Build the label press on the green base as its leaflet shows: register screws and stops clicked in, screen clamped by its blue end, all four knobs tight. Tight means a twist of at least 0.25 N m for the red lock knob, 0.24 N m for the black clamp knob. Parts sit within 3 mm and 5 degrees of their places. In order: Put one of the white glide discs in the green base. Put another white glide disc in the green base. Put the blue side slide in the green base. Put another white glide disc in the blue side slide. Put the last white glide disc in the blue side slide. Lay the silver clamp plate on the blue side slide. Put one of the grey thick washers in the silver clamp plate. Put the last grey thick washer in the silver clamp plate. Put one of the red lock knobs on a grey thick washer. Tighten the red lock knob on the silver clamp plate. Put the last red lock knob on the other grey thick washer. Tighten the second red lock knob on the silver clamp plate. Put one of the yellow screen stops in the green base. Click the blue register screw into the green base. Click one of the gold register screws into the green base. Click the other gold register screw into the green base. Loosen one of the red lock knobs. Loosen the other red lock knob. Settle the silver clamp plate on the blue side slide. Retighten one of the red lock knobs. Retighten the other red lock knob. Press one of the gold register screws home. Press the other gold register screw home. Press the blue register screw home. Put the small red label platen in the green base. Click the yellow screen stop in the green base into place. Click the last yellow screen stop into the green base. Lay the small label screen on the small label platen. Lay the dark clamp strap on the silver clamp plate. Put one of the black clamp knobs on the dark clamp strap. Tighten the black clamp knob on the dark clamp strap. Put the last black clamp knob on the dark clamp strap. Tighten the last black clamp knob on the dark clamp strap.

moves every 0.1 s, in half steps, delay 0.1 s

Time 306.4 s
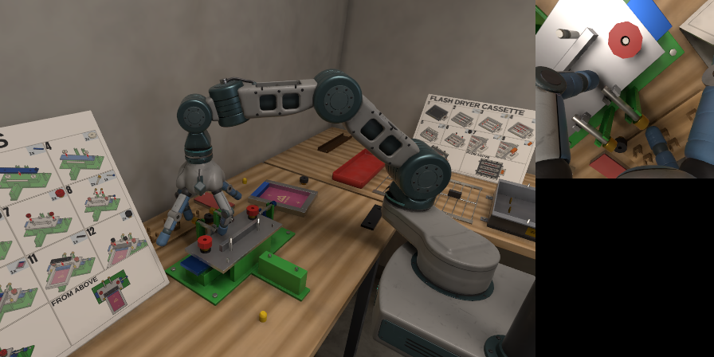C526 R466614420504600497418505557088t500447657i624500638m500554657r376500638e535537425

R500504500
hold
hold
Rt500505500m500495500
hold
Rt500505500m500495500
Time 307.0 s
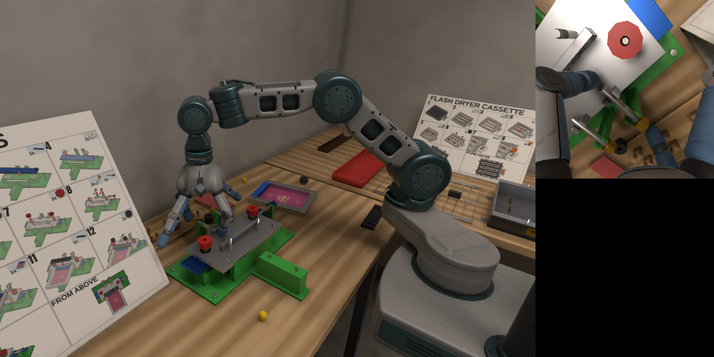C526 R466615420504600497418505557086t500448657i624500638m500553657r376500638e535537425

Rt500504500m500495500
Rt500504500m500495500
Rt500504500m500495500
Rt500504500m500495500
Rt500499500m500499500
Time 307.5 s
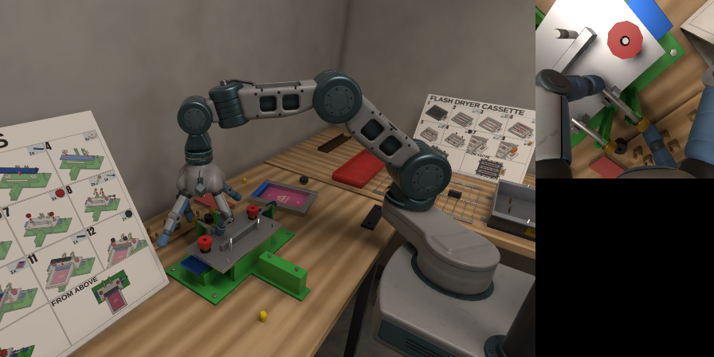C526 R466615420504600497418505557071t500455657i624500638m500545657r376500638e535537425

Rt500509498i497500503m500486497r502500502
Rt500519494i493500506m500471490r505500504
Rt500526491m500462484r507500506
Ri493500505r507500506
Ri493500505m500461483r507500505
Rt500524492i493500505r507500505
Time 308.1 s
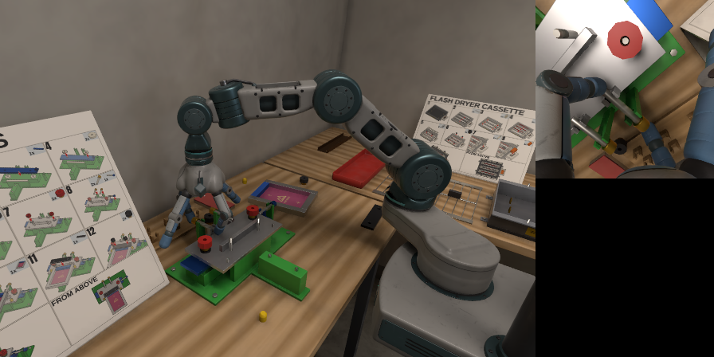C526 R466615420504600497418505557067t500458656i617500644m500543657r382500644e535537425

Ri493500505r507500505
Ri493500505r507500505
R500498500i493500504r507500505
R500496500i493500504r506500503
Ri493500504r502500501
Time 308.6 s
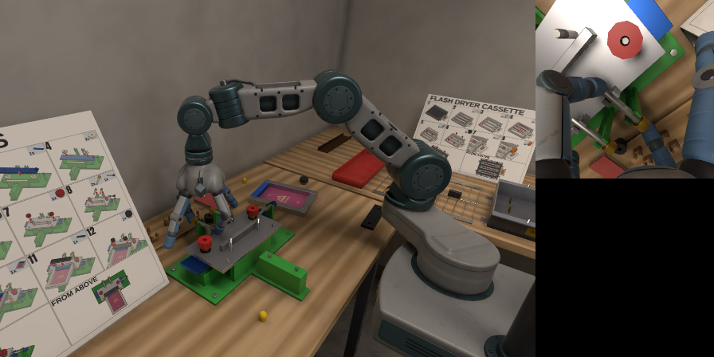C526 R466615420504600497418505557066t500458656i607500651m500543657r393500651e535537425

Ri493500504r501500500
Rr504500502
hold
hold
Rr504500502
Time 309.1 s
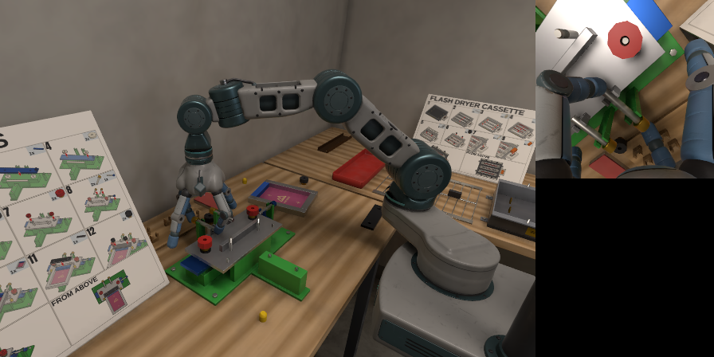C526 R466614420504600497418505557066t500458656i598500656m500543657r398500654e535537425

hold
hold
hold
hold
hold
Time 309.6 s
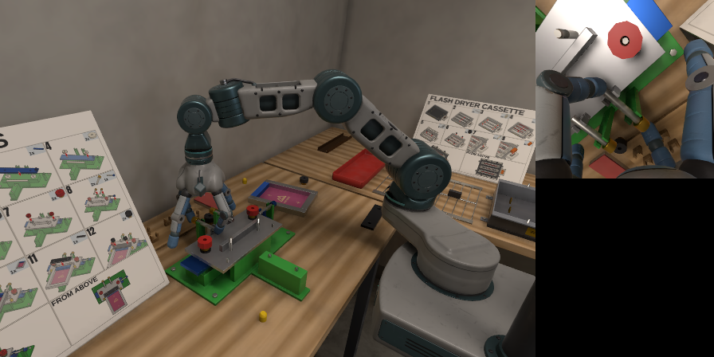C526 R466614420504600497418505557066t500458656i598500656m500543657r402500656e535537425

R500490500
R500480500
R500476500
R500478500
R500486500
